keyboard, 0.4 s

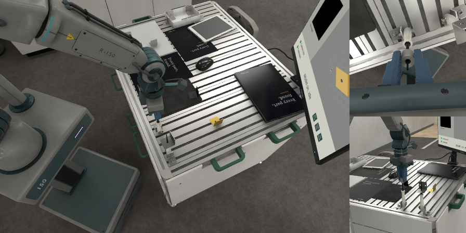R -76 563 362, -1 100 0, 16 0 -99, 18. Camera 723, -2 85 52, 100 2 0

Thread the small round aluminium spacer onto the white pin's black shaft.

> f31 x18
